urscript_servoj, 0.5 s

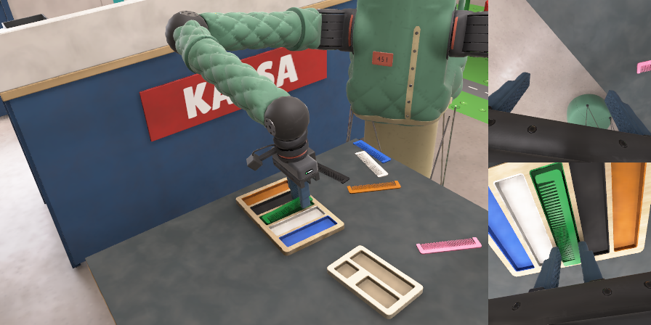R joints 108 33 -106 92 -69 82 -86, 829 -104 31, -8 7 -99, -63 -78 0, 27. L joints 112 57 -100 93 102 -97 35, 809 427 132, 0 0 -100, 0 -100 0, 110. Torso joints 462. Camera 1636 174 685, -75 -38 -54, -39 92 -10
servoj([1.8804, 0.5795, -1.8572, 1.5973, -1.2117, 1.4383, -1.5064]) # right
rq_move(193) # right
servoj([1.9503, 1.0012, -1.7468, 1.6155, 1.7749, -1.7007, 0.6105]) # left
rq_move(0) # left
set_torso([0.462])

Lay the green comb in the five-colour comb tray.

servoj([1.8841, 0.5765, -1.8722, 1.5942, -1.2078, 1.4276, -1.5121]) # right
rq_move(148) # right
